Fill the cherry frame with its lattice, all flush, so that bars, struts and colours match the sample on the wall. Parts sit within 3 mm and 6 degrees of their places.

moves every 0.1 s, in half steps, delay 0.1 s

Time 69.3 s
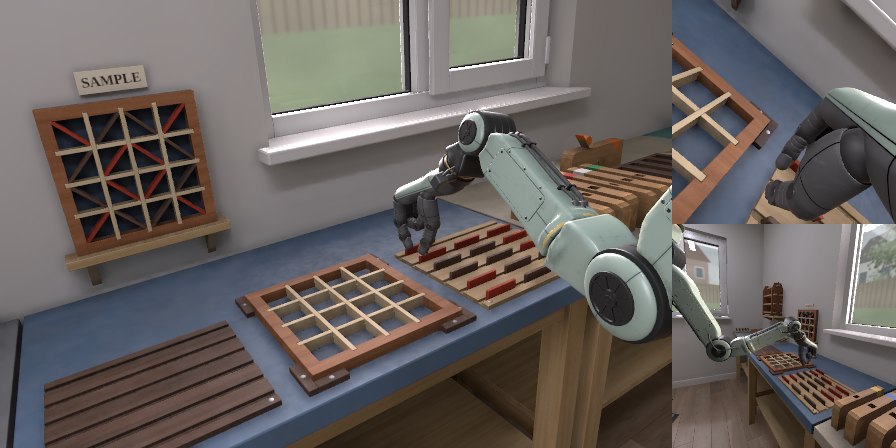C521 R533597463495600503440494580005t519538649i521574650m508552589r486548580e579569361

R535510534502530501500
R527510524501520498500
R515510515501510498500
hold
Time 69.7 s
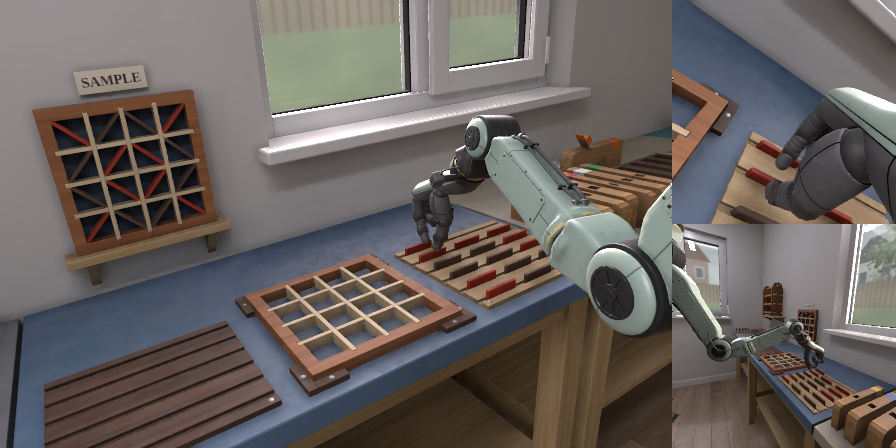C521 R541599470495600504459494591005t519538649i521574650m508552589r486548580e580569362

R502502501
hold
hold
R500504504500502500500
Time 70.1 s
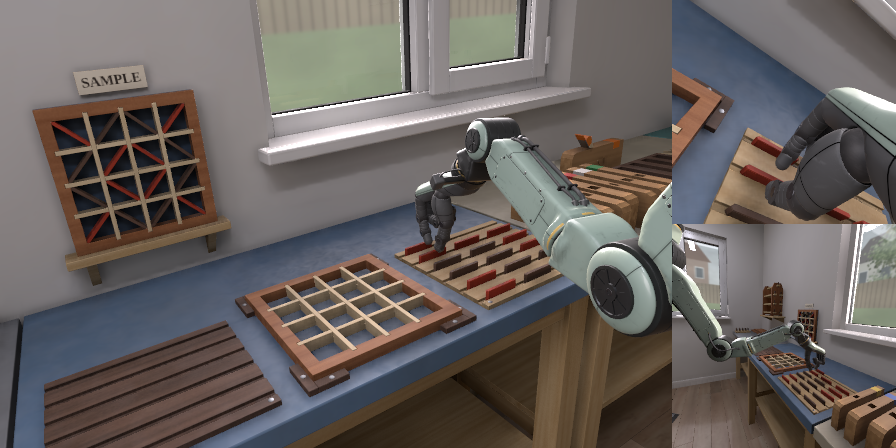C521 R542600471496600505460494592005t519538649i521574650m508552589r486548580e580569362

R502508512
R501514509
R501520503t500501500
R501522498t500504500i500497500
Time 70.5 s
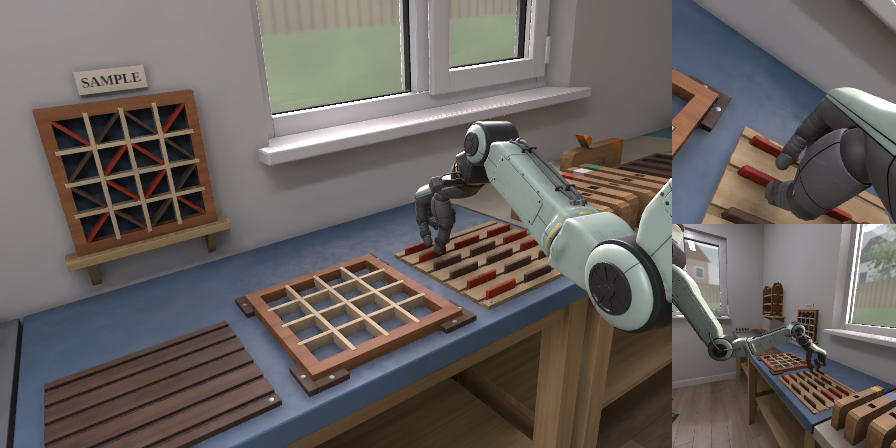C521 R543603473496600505461494592005t519538649i521574650m508552589r486548580e580568363

R501518498t500504500
Rt500504500i500496500
R500502500t500504500i500496500
Rt500504500i500496500
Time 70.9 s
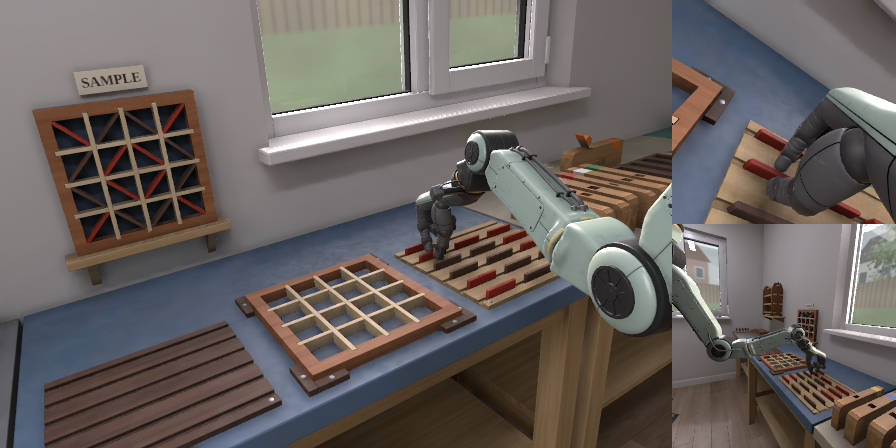C521 R543606472496600505461494592000t520543649i521570650m507552589r486548580e581569362

Rt500504500i501496500
R500492500i500499500
R500482500t500504499i500496499r500500499
R499468502t501509497i501491497m501500497r500500497
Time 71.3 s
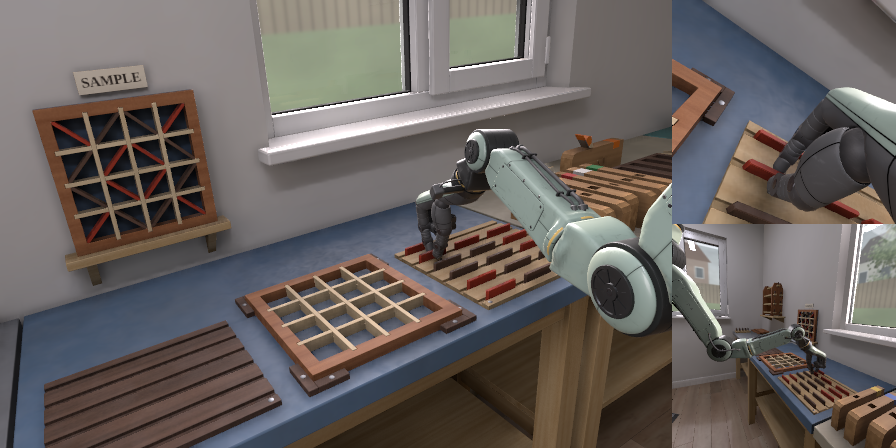C521 R543605472496600505461494592000t520545649i522568651m507552589r486548580e581569362

R496462498500502500500t501512495i502487495m501500496r500500496
R479468489500508500500
R457480479500516500500t501512496i502487496m500500496r500500497
R433490469498524499500t501513496i502488496m500500496r500500497
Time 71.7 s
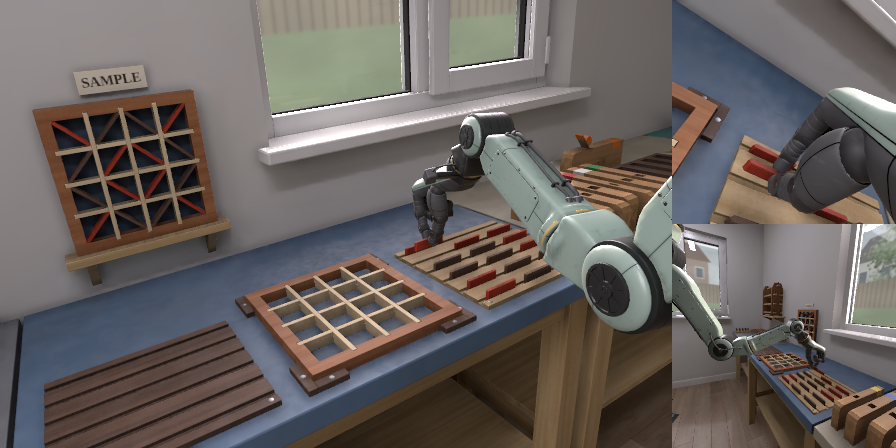C521 R540598471496600505466494594000t520546648i522566650m508553585r487548576e579568363

R417492460498526499500m500500496r500500497
R411494458501526498500m500500496r500501497
R411498458500526500500m500500496r500501497
R409500457500526500500
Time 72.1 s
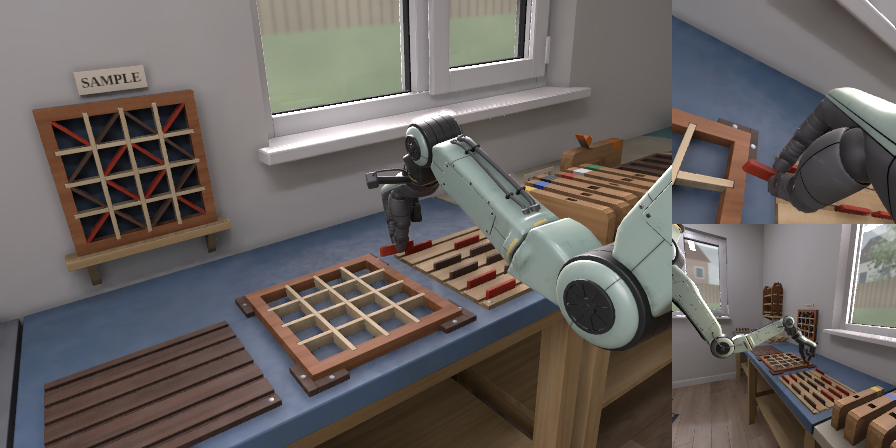C521 R519596461497600505487494599000t519546648i522566650m508553579r486549571e568569358

R411500458500526500500m500501497r500501497
R411500458500526500500
R409502457500524500500
R411504458500524500500t502513496m500501499r500502499
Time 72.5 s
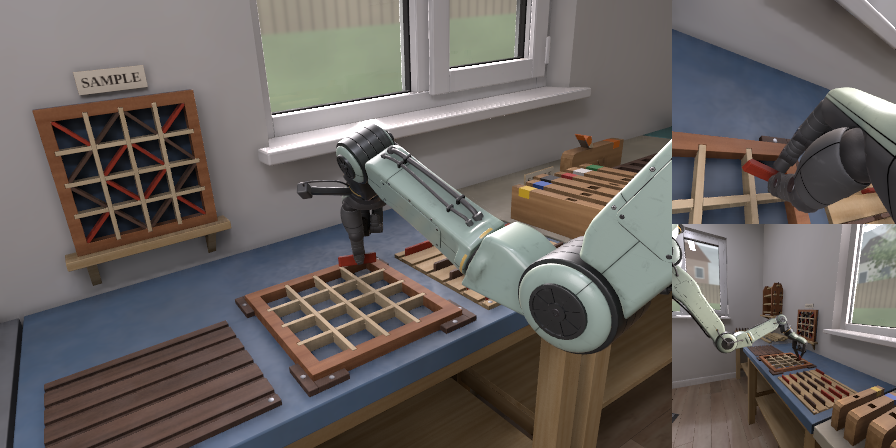C521 R501596453498600506505494600000t519546648i522566650m508554577r486550569e559567356

R411504458500526500500
R411506458498526499500
R413508459498526499500
R418510463499524502500
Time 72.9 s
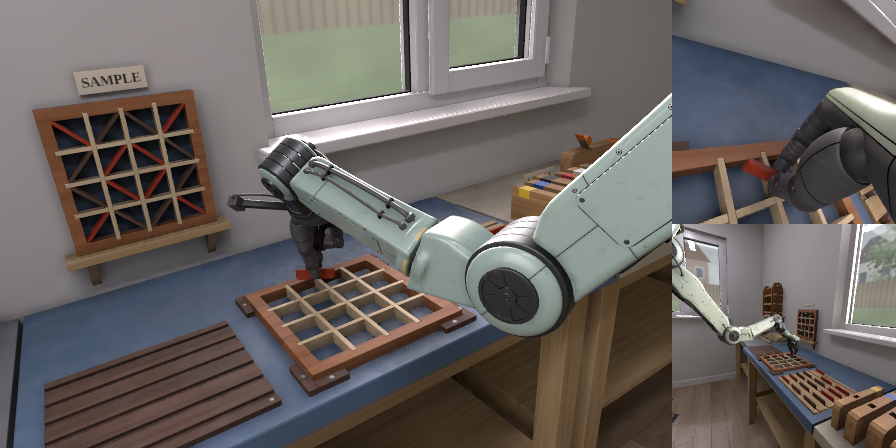C521 R479598443500600506528494596000t520546648i522566650m508555576r486552568e541557356

R429510468499522502500
R452510475500514500500
R471510486500506500500
R488506493
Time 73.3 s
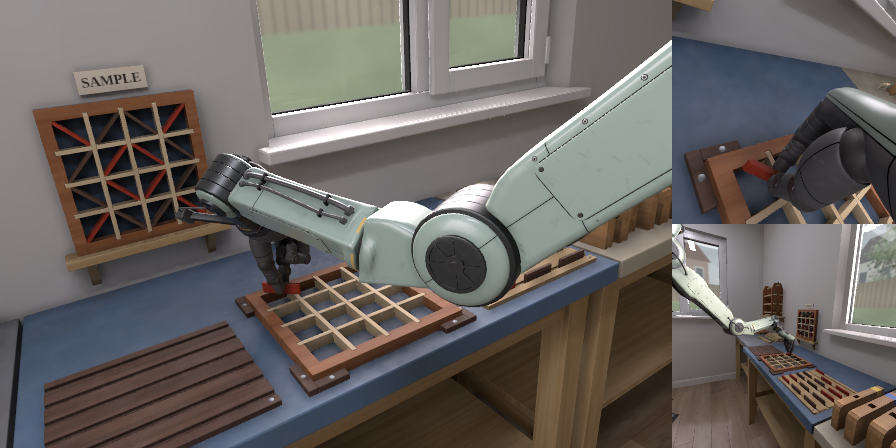C521 R468600438501600506538494592000t520546648i522566650m508555576r486552568e532550356

R496500498
hold
hold
R500500500501502492500
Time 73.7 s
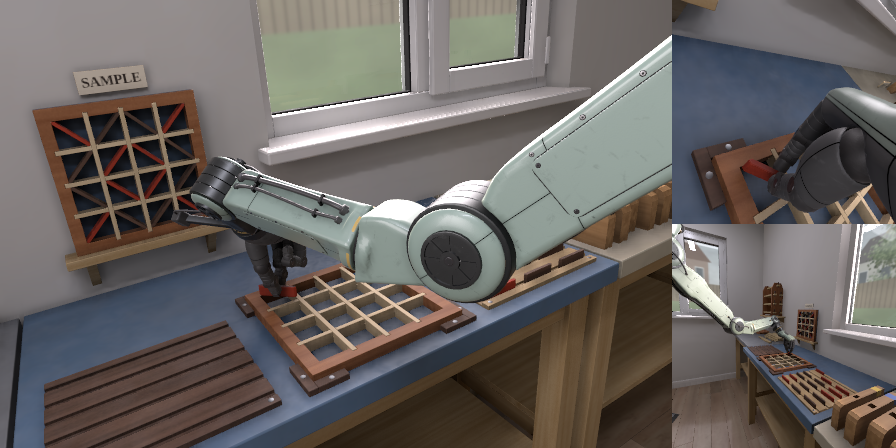C521 R467601437501600506538494592000t520546648i522566650m508555576r486552568e530549356

R498502499504502484500
R496504500502502486500
R496508500500500489500
R495504502500500496500
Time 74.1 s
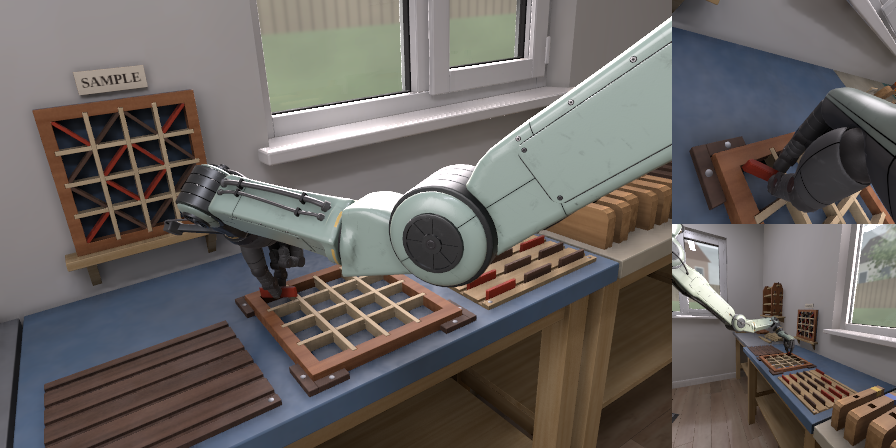C521 R467602438511599507539489592000t520546648i522566650m508555576r486552568e525544357

R495502502
R497504501500500504500
R501506498502500510500
R504512500503500512500
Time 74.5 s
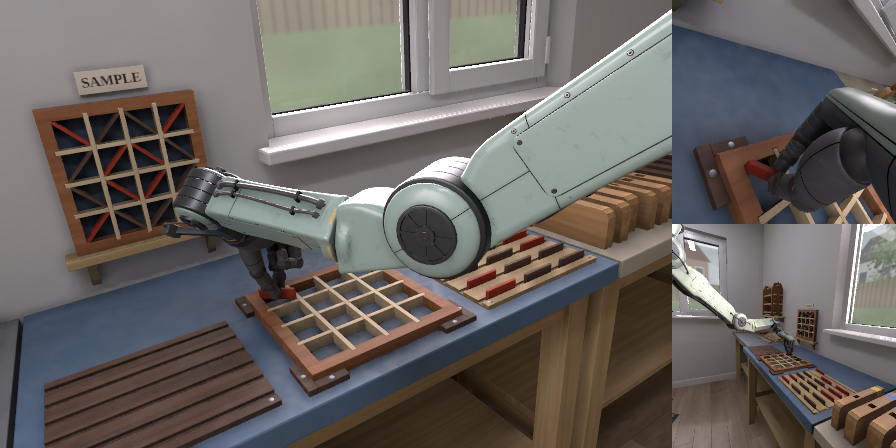C521 R466602438509599507539490591000t519546648i522566650m508555576r486552568e525543358

R504518500503500512500
R504520500
R503518499501500503500
R501512498
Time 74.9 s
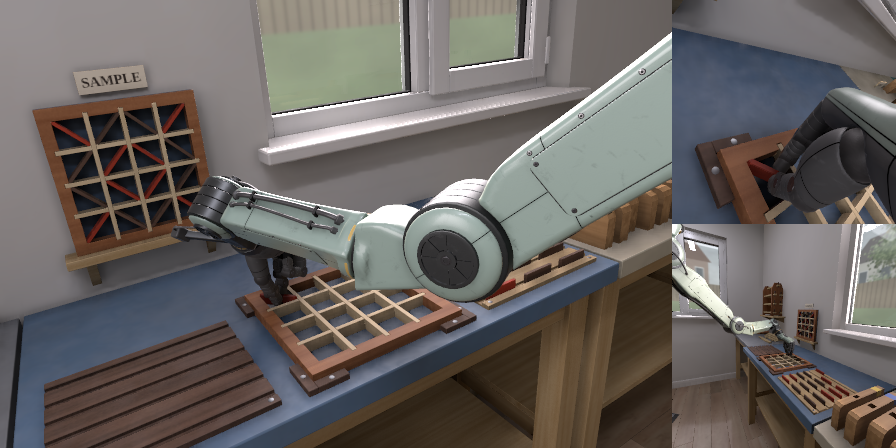C521 R467606438502600509540490591000t519546648i522566650m508555576r486552568e529549356

hold
hold
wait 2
R500500500t502509497i502491497
Rt501503499i501497499
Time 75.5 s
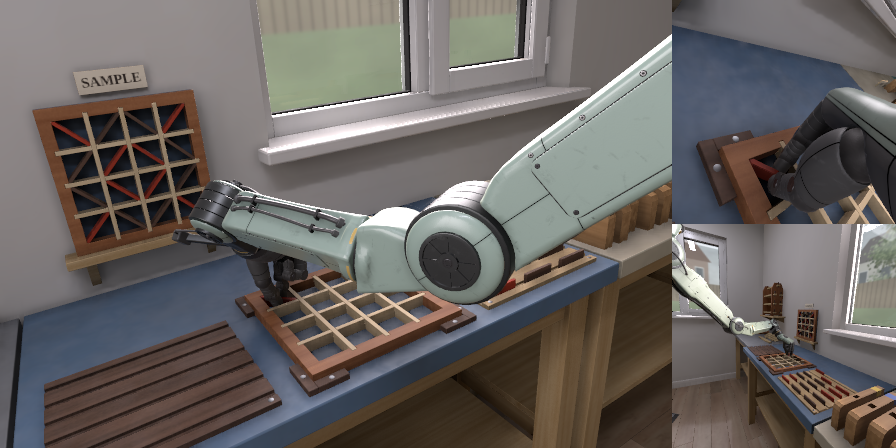C521 R467607437502600510540490591000t520546648i522567650m508555576r486552568e530549355

R499500502t500499500i500501500
hold
Rt500499500i499501500
hold
Rt500497500i499503500
R500498500t500495500i499506500m500498503r500499503
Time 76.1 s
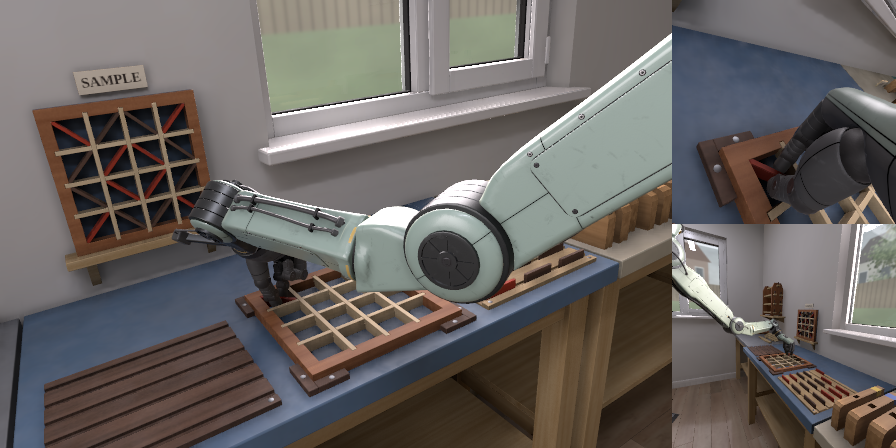C521 R467607438502600510540491591000t519544649i522568650m508555576r486552568e529549356

R500492500t500495500i499505500m500499504r500499506
R500486500t500497500m500499509r500499506
R501478498i500501500m500500506r500499506
R504472500500498500500m500500503r500498505
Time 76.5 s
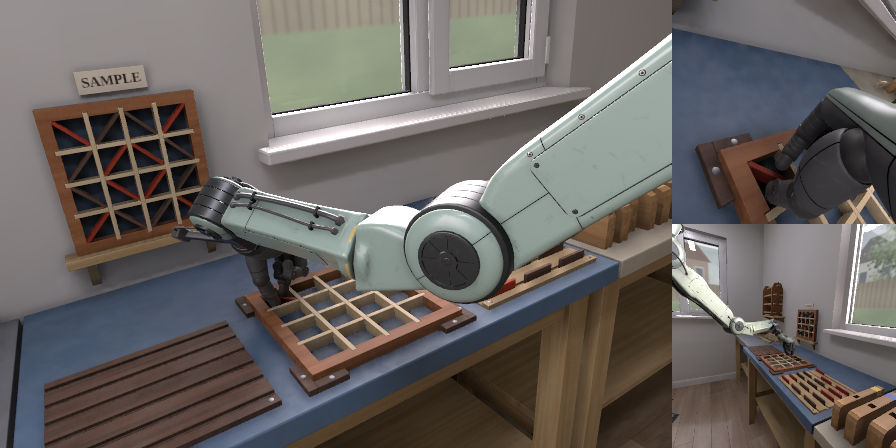C521 R467605438502600510540490591005t519539649i521574650m508553581r487551573e530549356

R523472508498490499500m499500503r500498505
R546476515498482499500
R567484522500478500500
R582488526499476502500m500500503
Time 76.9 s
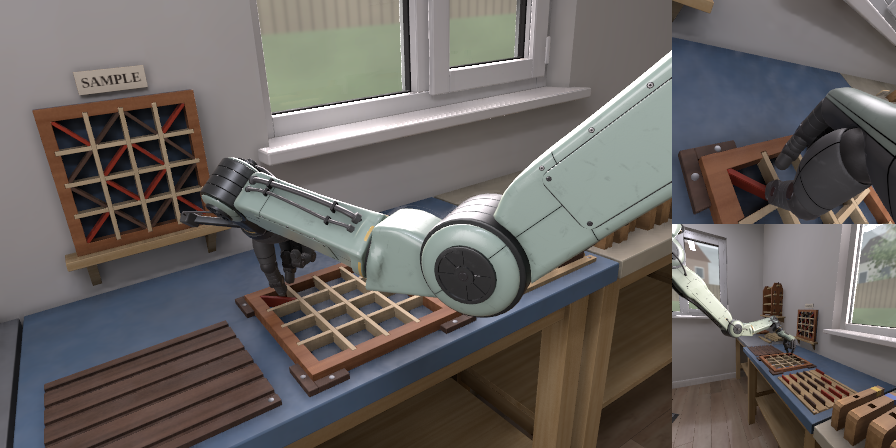C521 R472599439502600509533491594006t519539649i521574650m508553586r487548579e535554355

R592490528497474501500
R595492532498474499500
R595496532500474500500m500500501
R596498530500474500500
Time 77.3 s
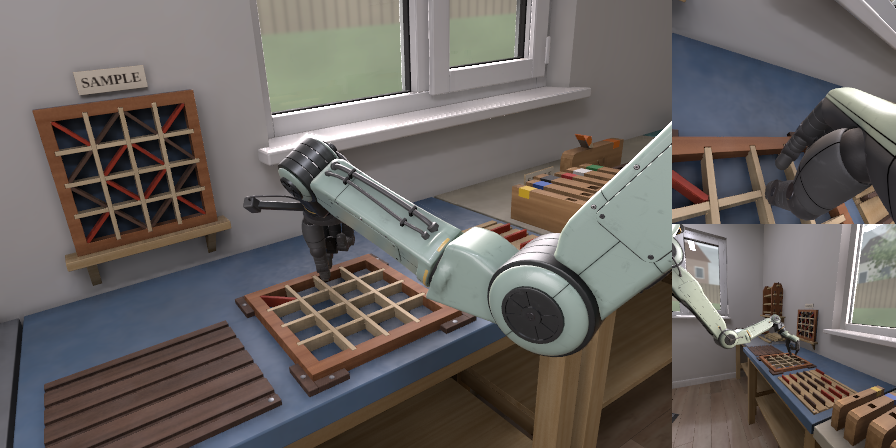C521 R492597445499600508514492599006t519539649i521574650m508553589r487548579e552565353

R596498530498474499500
R596498530498474499500
R595500532500474500500
R595502532500474500500
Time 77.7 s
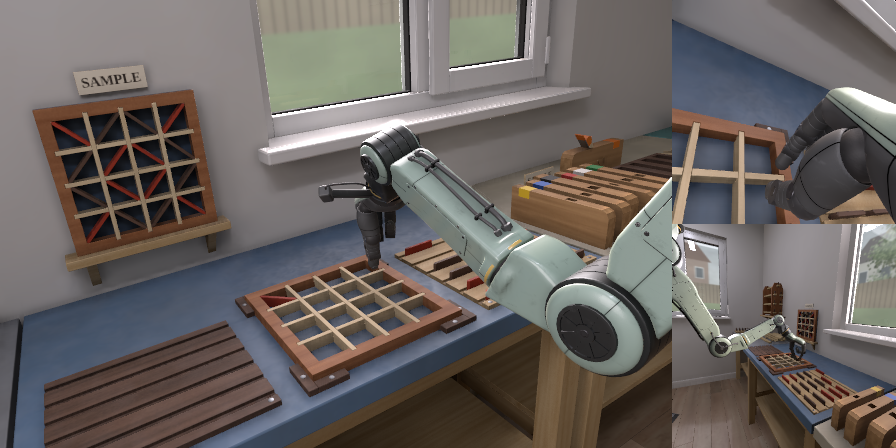C521 R513596452498600507493493600006t519539649i521574650m508553589r487548579e567571351

R596504530500474500500
R594506529500474500500
R590510529498474499500
R580512525498476499500
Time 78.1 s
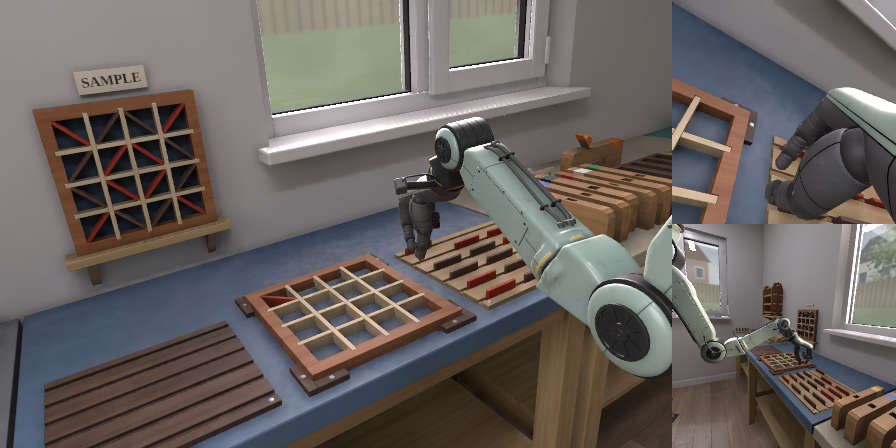C521 R534597458496600506473493596006t519539649i521574650m508553589r487548579e578573352

R558512518501484498500
R535514510501492498500
R516510504
hold
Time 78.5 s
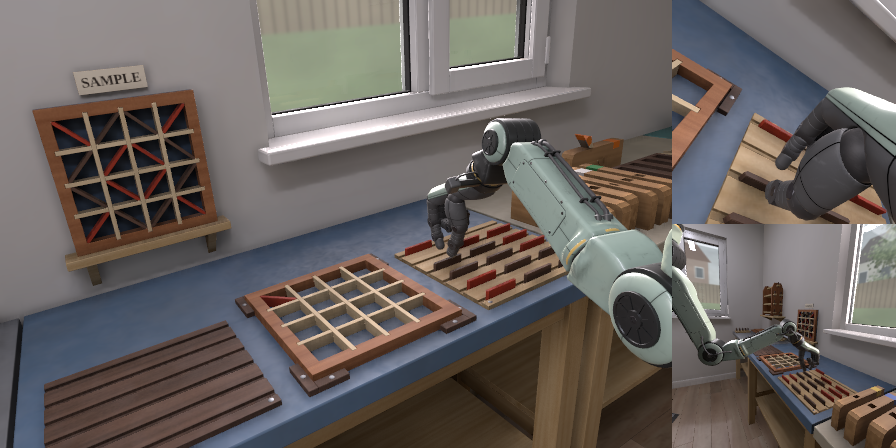C521 R548600463496600505460494592006t519539649i521574650m508553589r487548579e583573354

hold
hold
R500500500
R500504500
R500518500
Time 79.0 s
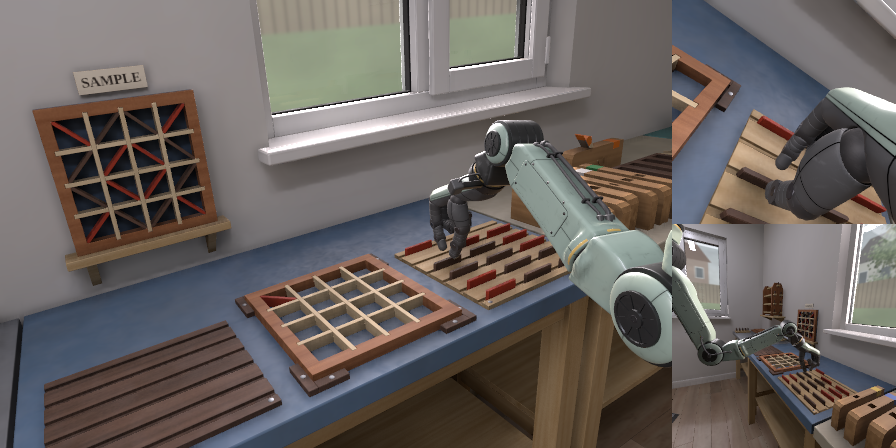C521 R548601463496600505461494592006t519539649i521574650m508553589r487548579e583573354

R500526500t500503500i500497500
R500524500t500505500i500495500
R502516501i500495500
Rt500504500i501494500
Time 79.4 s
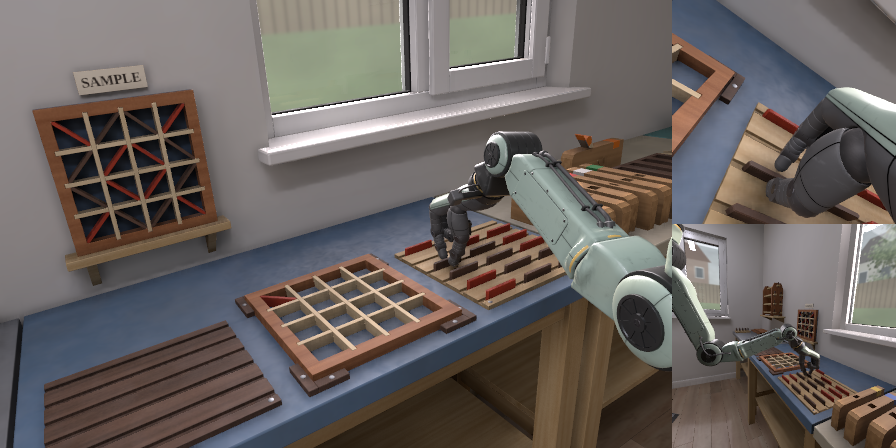C521 R548605463496600505460494592001t519542649i521571650m508553589r487548579e584573353

Rt500504500i501494500
Rt500504500i501494500
R498498499t500502499i500497499
R498490499t500507498i501492497m500500498r500500498
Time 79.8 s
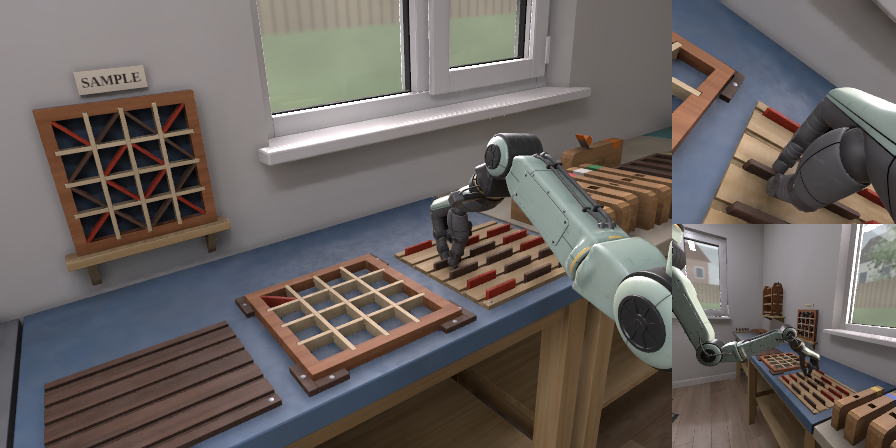C521 R548606463496600505461494592000t520544649i522567652m508553589r487548579e584573353

R500478500t501511496i502488495m500500496r500500496
R500464500t502515495i502490495
R493462497500498500500i502492496m500500496r500500496
R473472486500490500500m500500496r500500497
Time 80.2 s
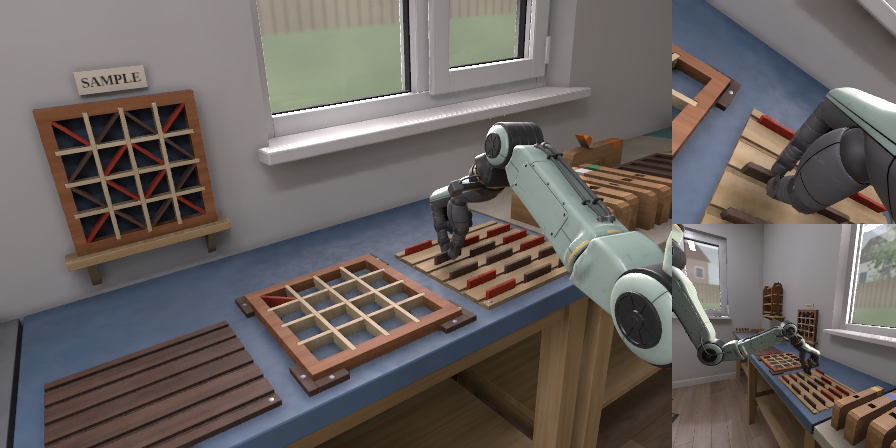C521 R548600463496600505460494592000t519544649i522564651m508553586r487549576e584573354

R452484475500482500500t502512496i502489495m500500496r500500497
R430490464498476499500m500500496r500501497
R416494458500474500500
R412496456499474502500t502510497m500500496r500501497
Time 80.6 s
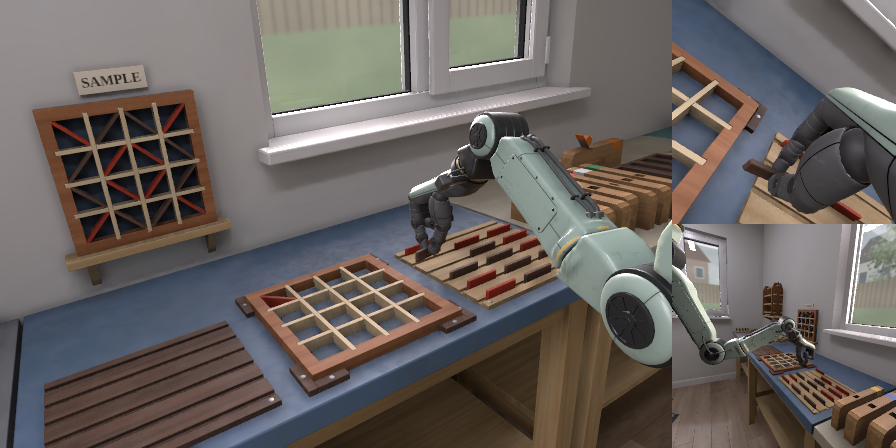C521 R536596457496600504447494585000t520546648i523566650m508553581r487549572e581572354

R412498456499474502500
R412498456499474502500i502487496m500501497r500501497
R412500456500474500500
R414502457500476500500
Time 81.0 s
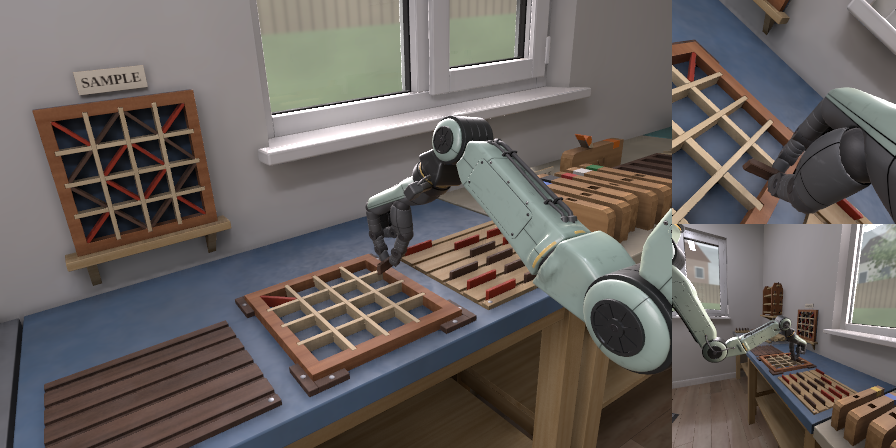C521 R516596447495600503431494573000t520546648i523566650m508553577r487550569e576572353

R414502457499476502500i501487495m500500499r500501499
R412504456499474502500
R414506457499474502500
R414506457499474502500
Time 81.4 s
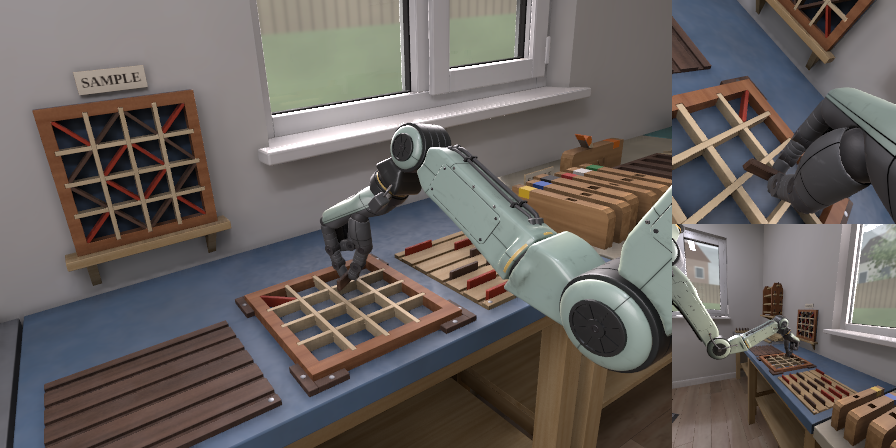C521 R494597436495600502417494556000t520545648i522566650m508554576r486551567e568570353

R416506458499474502500
R423510461499476502500
R435512468499482502500
R457510479500490500500
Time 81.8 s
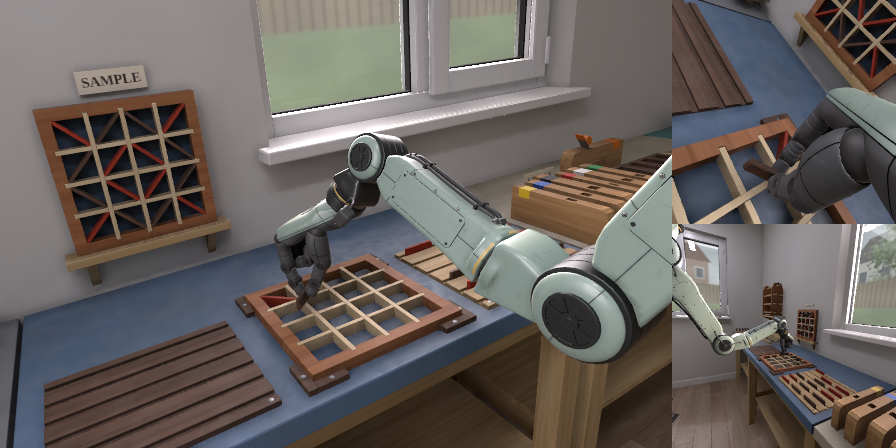C521 R477599428494600501409494541000t520545648i522566650m508554576r486551567e561568355

R479510489500494500500
R493504495
hold
hold
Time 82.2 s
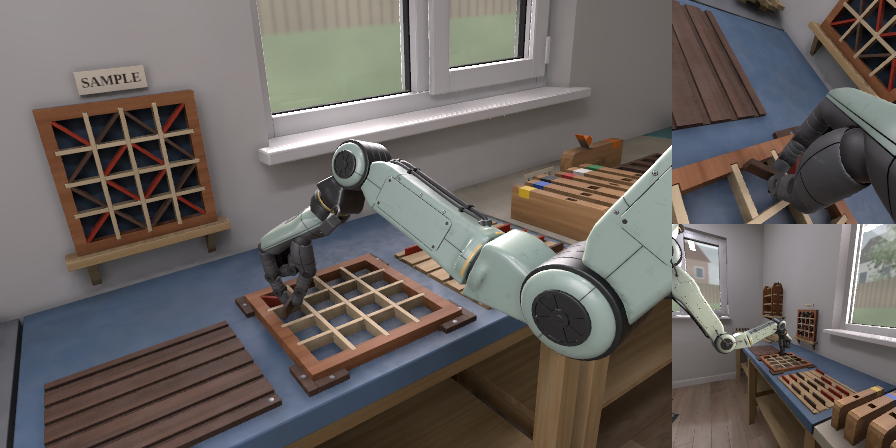C521 R474601426494600501408494538000t520545648i522566650m508554576r486551567e559567355

R499500502
hold
R500500500503500499500
R501500498509500493500
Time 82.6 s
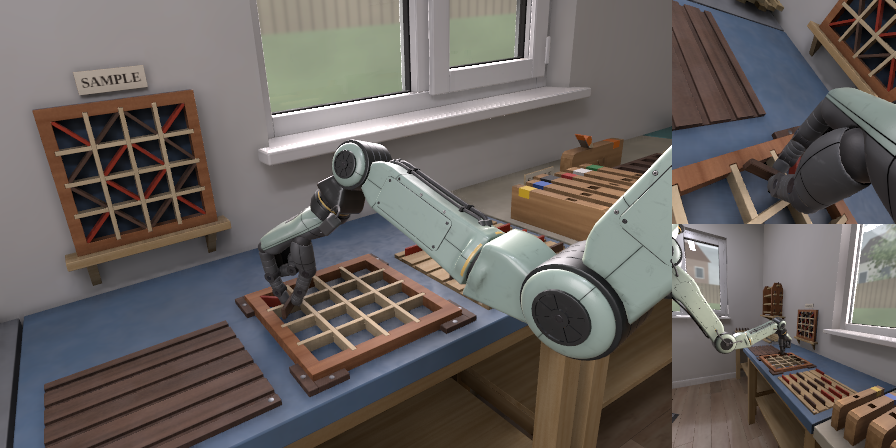C521 R474601426494600501408494538000t520545648i522566650m508554576r486551567e559567355

R501502498513500490500
R500506496512500492500
R498508495508500497500
R499506493
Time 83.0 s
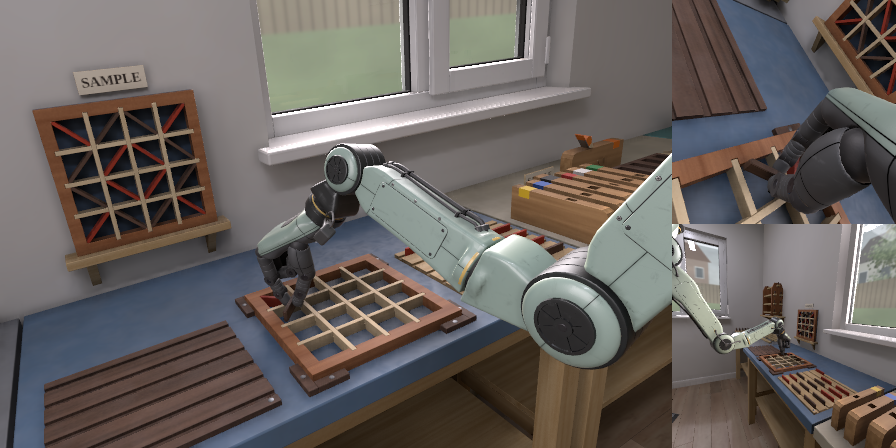C521 R474601426500600509407496538000t520545648i522566650m508554576r486551567e559568352

R499504493498500499500
R499502497493500501500
R501506503490500502500
R502516505488500503500
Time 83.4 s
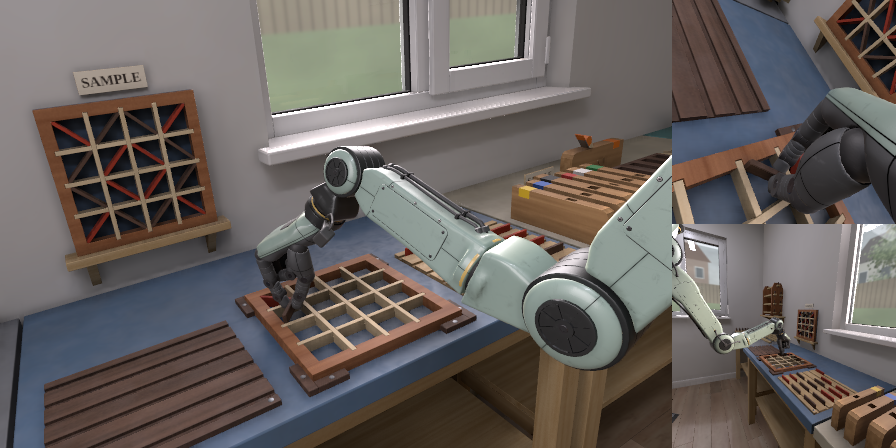C521 R474602425499600506408497538000t519545648i522566650m508554576r486551567e559568352

R500520504488500503500
R501520503
R500516500
hold
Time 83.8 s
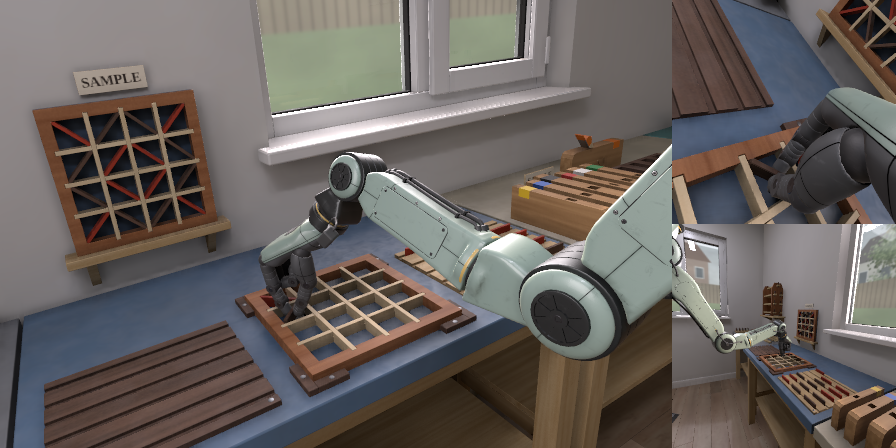C521 R474606426497600500408498538000t520545648i522566650m508554576r486551567e559567354

hold
hold
Rt503509497i502490496
R500498500t501504499i501496499
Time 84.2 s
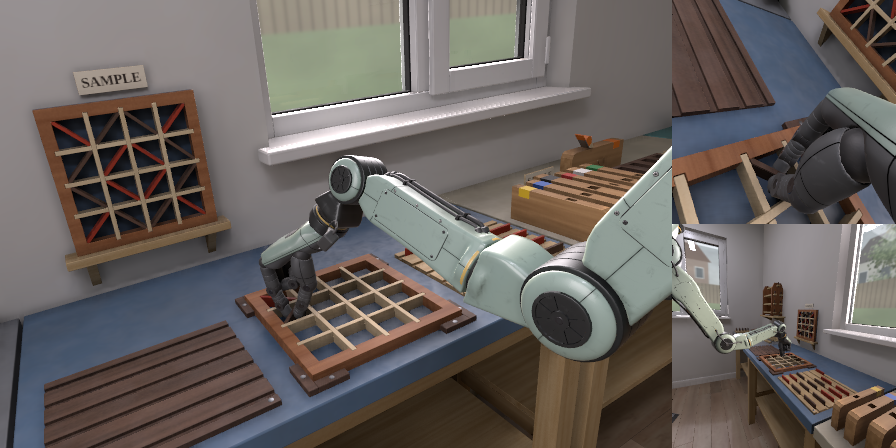C521 R474607426497600500408497538000t520545648i522566650m508554576r486551567e559567354

Rt500499500i500501500
hold
Rt500499500
Rt500499500i500501500
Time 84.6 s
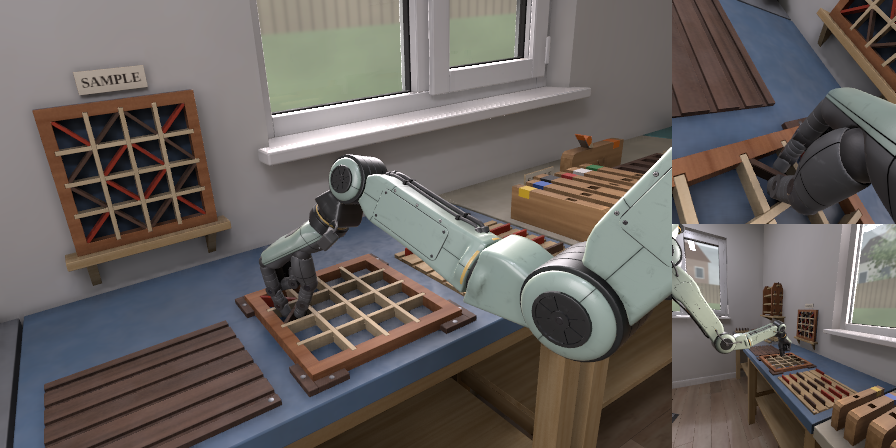C521 R474607426497600500408497538000t519543648i522568650m508554576r486551567e559567354

Rt500498500i499502500
Rt500495500i499507500m500500502r500499502
R500494500i499506500m500499506r500499506
R500486500t500497500m500499505r500499506
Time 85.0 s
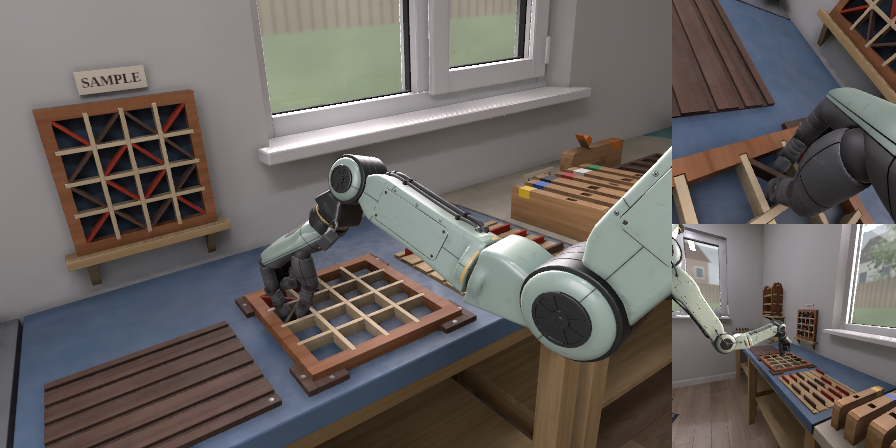C521 R474607426497600500408497538003t519540648i521571650m508554577r487551568e559567354

R500476500i500501500m500499508r500499507
R504470502500502500500m500500505r500499506
R523472508500508500500m500501505r500499505
R548478516500516500500m500500503r500499503
